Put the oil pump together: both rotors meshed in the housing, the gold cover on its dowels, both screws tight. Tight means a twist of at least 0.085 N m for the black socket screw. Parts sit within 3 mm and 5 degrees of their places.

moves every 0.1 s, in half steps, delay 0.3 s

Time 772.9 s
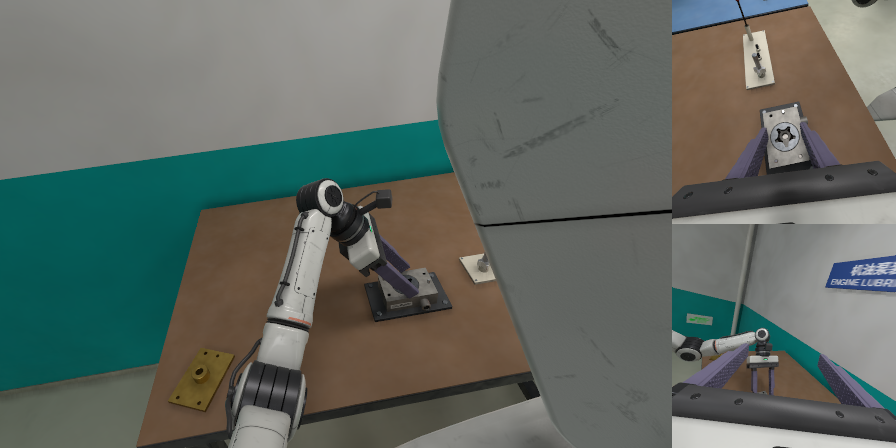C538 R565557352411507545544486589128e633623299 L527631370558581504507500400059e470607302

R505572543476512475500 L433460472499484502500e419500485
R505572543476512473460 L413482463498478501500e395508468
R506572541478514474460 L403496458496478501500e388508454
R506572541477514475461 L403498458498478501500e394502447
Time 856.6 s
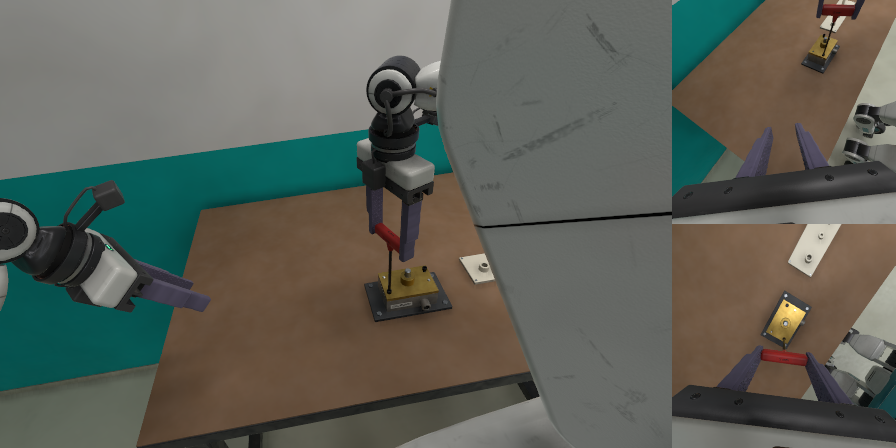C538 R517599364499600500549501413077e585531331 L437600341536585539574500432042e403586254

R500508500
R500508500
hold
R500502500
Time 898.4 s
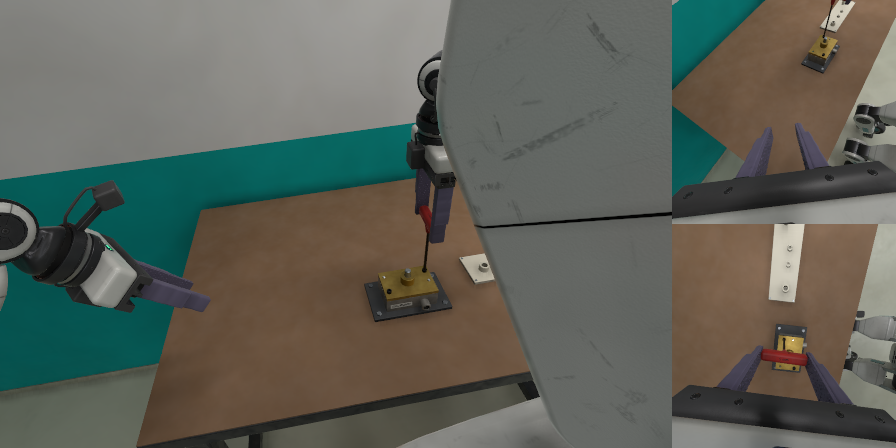C538 R536601377500600500511500401077e599540335 L436600341536585539574500432042e403586254

R508470502502490501500
R533464507500478500500
R562472514498462499500
R585486522500450500500e558500490
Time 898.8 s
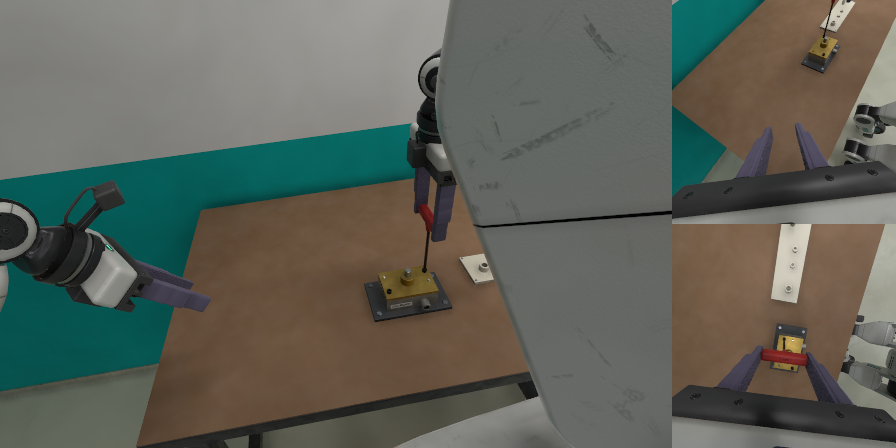C538 R536600377500600500517500401077e599540335 L436600341536585539574500432042e403586254

R597498523500444500500e567506489
R601504524500442500500
R601504524500440500500
R601504524501440498500
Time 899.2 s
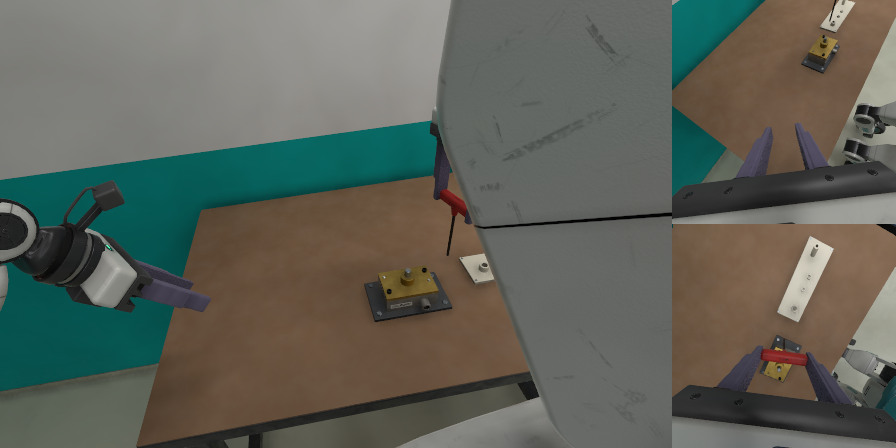C538 R551594380499600501546501411077e607538334 L436600341536585539574500432042e403586254

R601504524501440498500
R601504524501440498500
R603504525501440498500
R603504525500440500500
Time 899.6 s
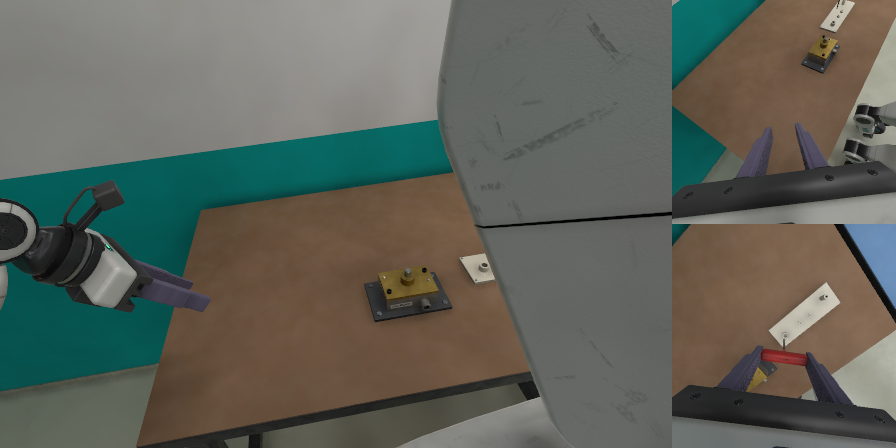C538 R571595385499600500577501436077e621542331 L436600341536585539574500432042e403586254

R599504524500440500500
R593502524501444498500
R583504522501450498500
R556512515501466498500
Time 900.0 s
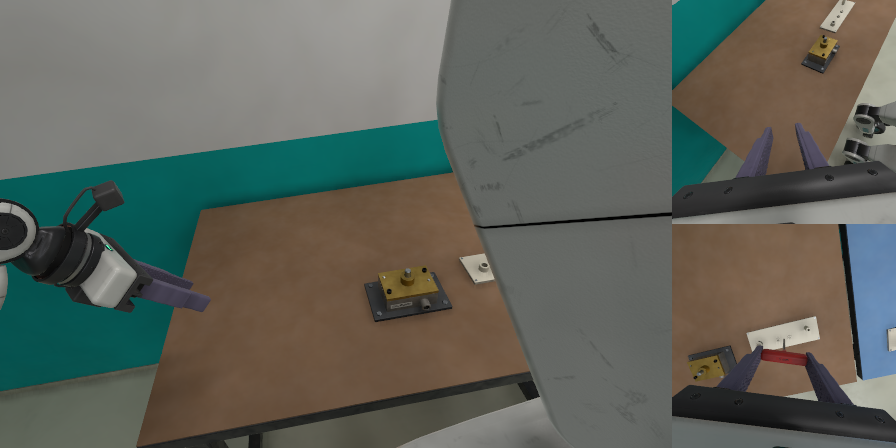C538 R596596391499600500598501482077e631546327 L436600341536585539574500432042e403586254

R530518506501482498500
R510512503
hold
hold
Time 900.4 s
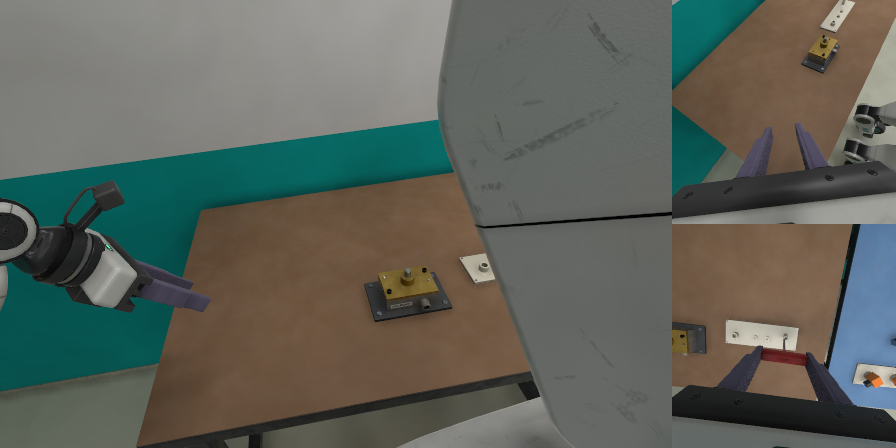C538 R610597394499600499599501511077e634548326 L437600341536585539574500432042e403586254

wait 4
R498502499
R498504499
hold
hold
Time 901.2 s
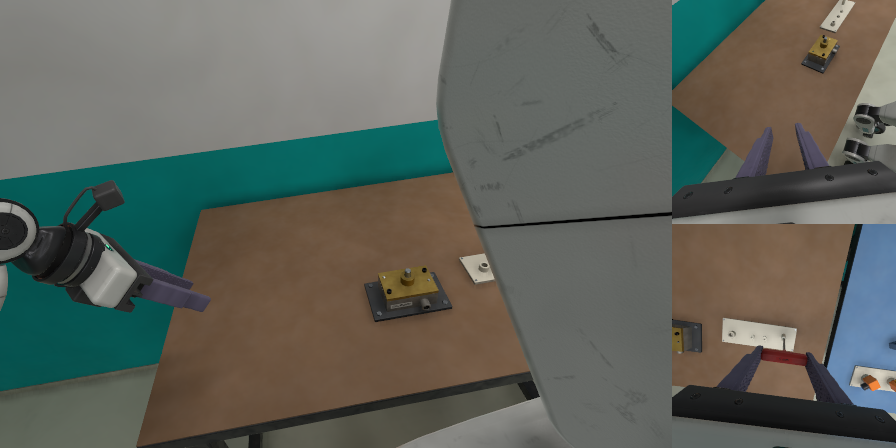C538 R612599395500600500599500514077e635549326 L436600341536585539574500432042e403586254

hold
R500506500
R500510500
hold
R500502500501498502500
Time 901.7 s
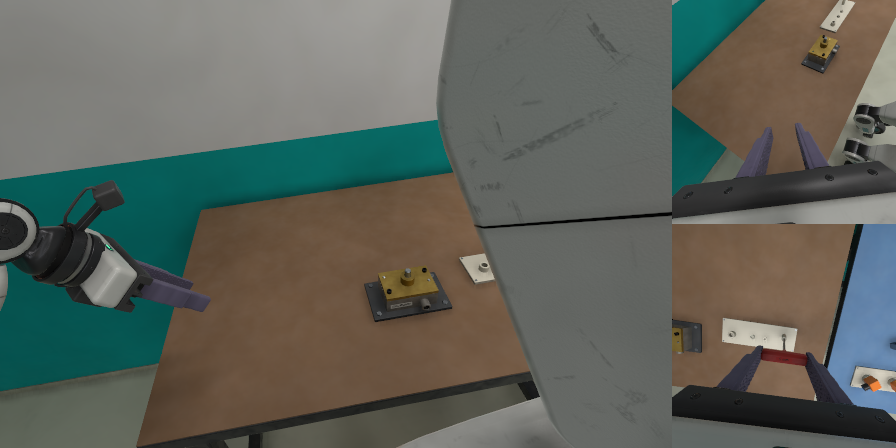C538 R611599395500600500599500514077e635549326 L436600341536585539574500432042e403586254

hold
R500500500500500500500
hold
R500510500
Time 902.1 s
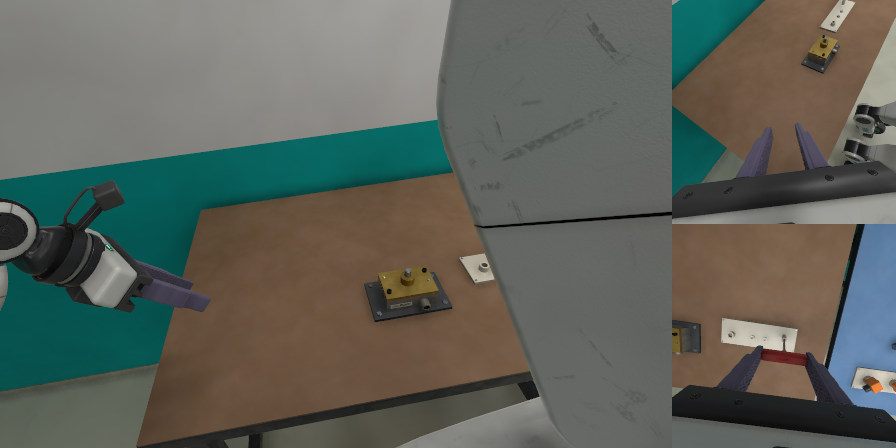C538 R611601395500600500599501515077e636550326 L436600341536585539574500432042e403586254

R500520500
R500534500e507506496
R500540500
R500534500
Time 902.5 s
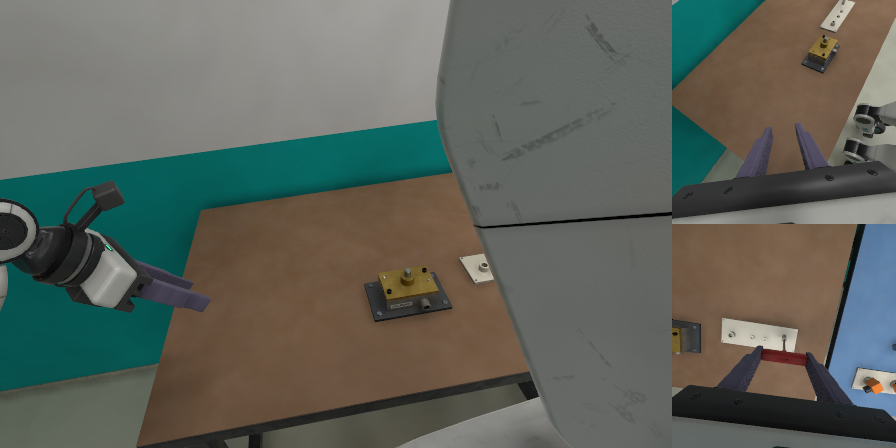C538 R611602395500600500599500515077e636550326 L436600341536585539574500432042e403586254

R500526500
R500514500
hold
hold
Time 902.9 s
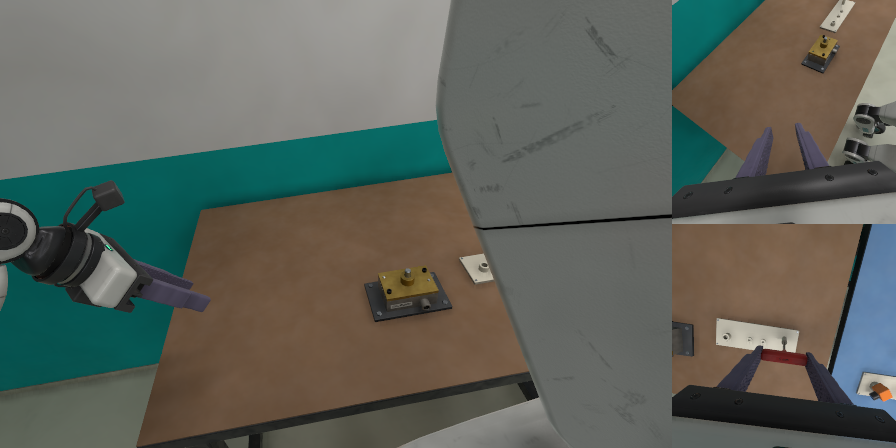C538 R611609395500600500599500515077e637552325 L436600341536585539574500432042e403586254

R500500500500500500523
hold
hold
hold
hold
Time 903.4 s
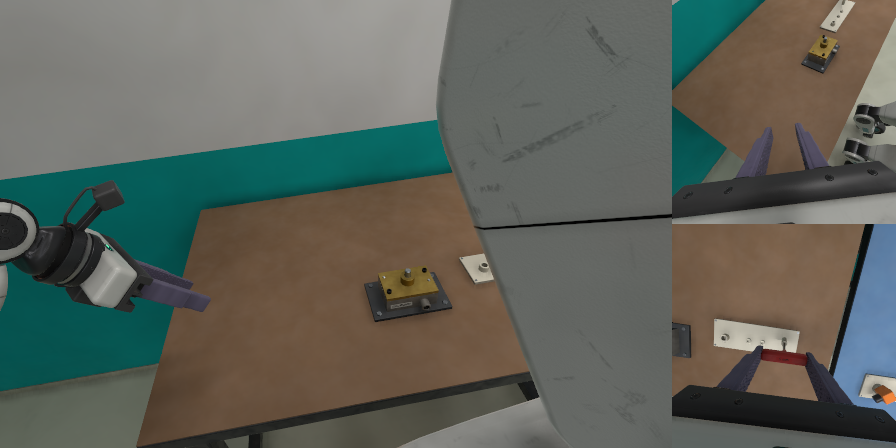C538 R611611395500600500599500515077e638553325 L436600341536585539574500432042e403586254

hold
R500498500
R500486500
R502470501
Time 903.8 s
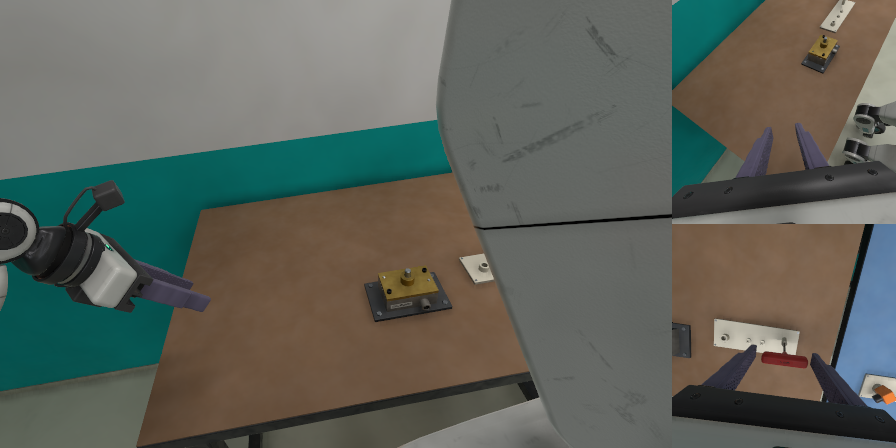C538 R611611395500600500599500515100e638553325 L436600341536585539574500432042e403586254

R508446500504500501500
R520432503510500501500
R546444506520500503500
R568462510530500504500
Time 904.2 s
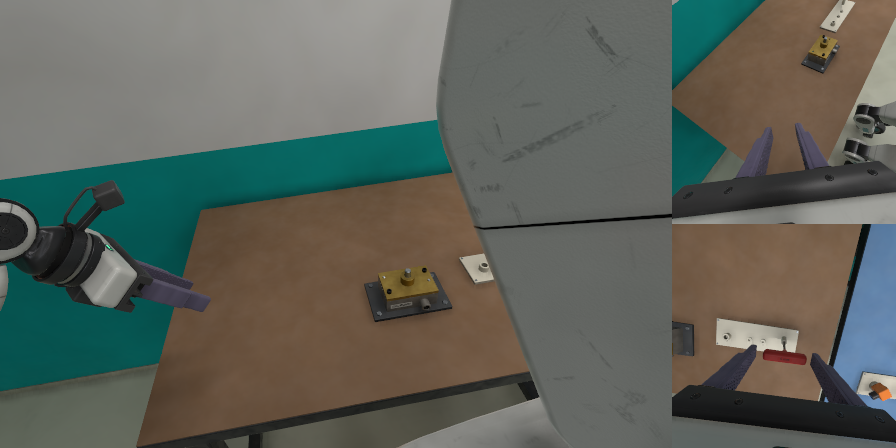C538 R612607395499600500599501515100e637552325 L436600341536585539574500432042e403586254

R578474510532500504500
R570476510532500504500
R553480510526500503500
R538486506516500502500
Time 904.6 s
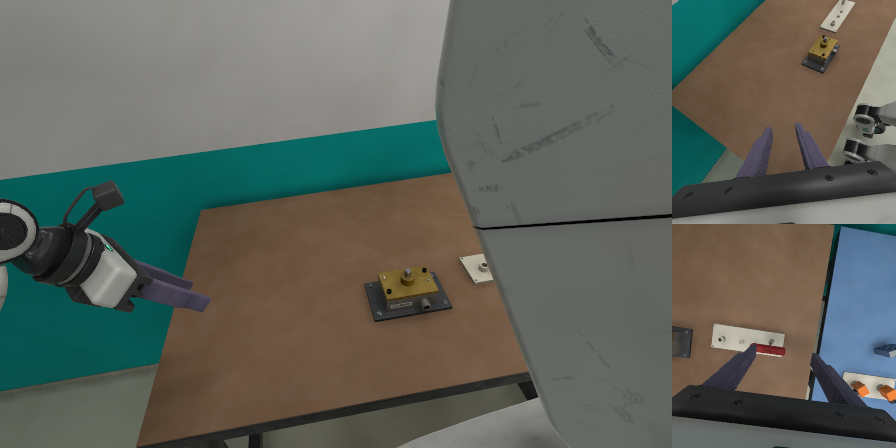C538 R623596396497598518599500515100e645550318 L437600341536585539574500432042e403586254

R518494503508500502500
hold
hold
hold
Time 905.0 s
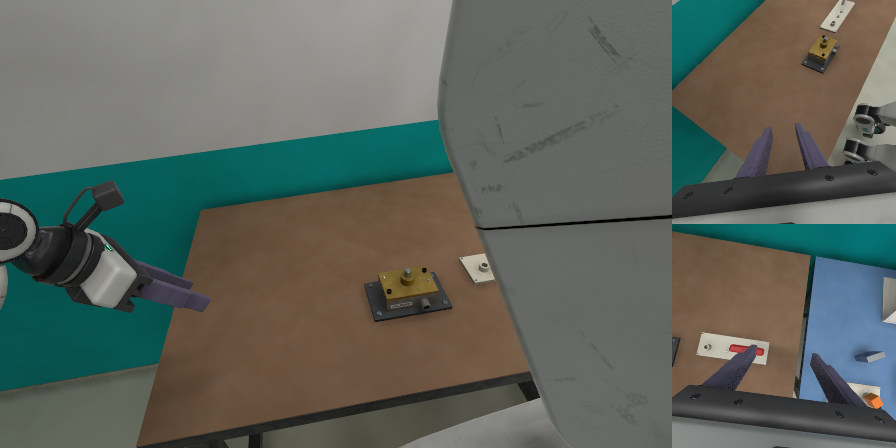C538 R633592398495594533599500515100e655554308 L437600341536585539574500432042e403586254

hold
hold
hold
hold
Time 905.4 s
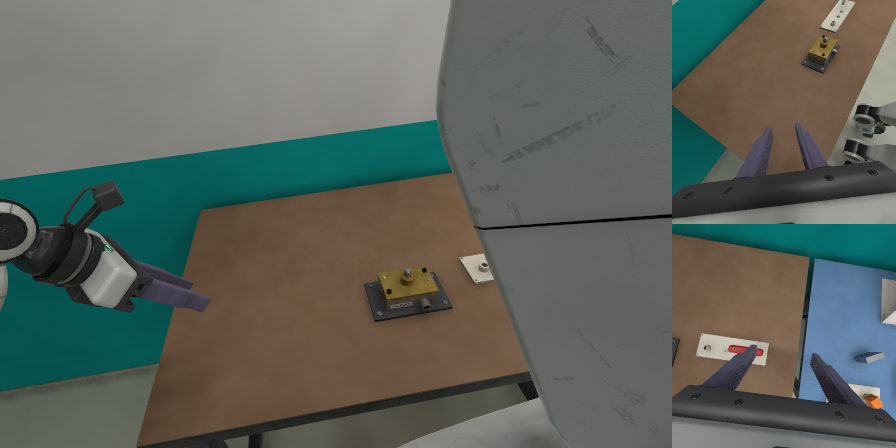C538 R633592398495594534599500515100e656554307 L436600341536585539574500432042e403586254

hold
hold
hold
hold
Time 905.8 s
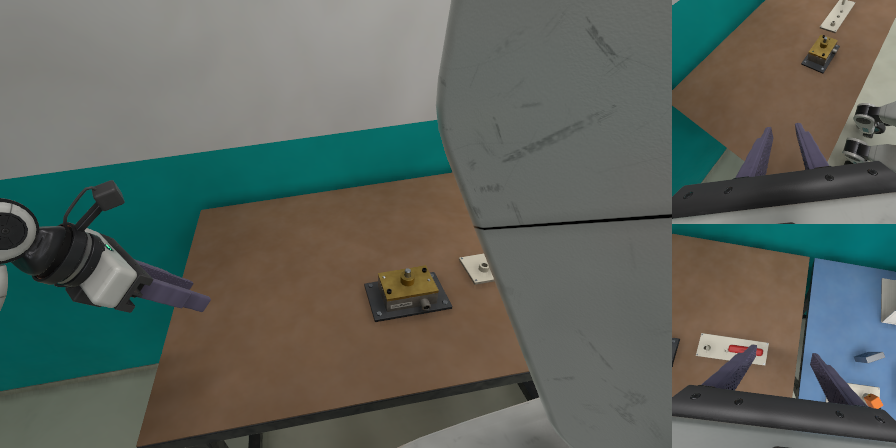C538 R633592398495594534599500515100e656554307 L436600341536585539574500432042e403586254

hold
hold
hold
hold
hold
R502500501
done
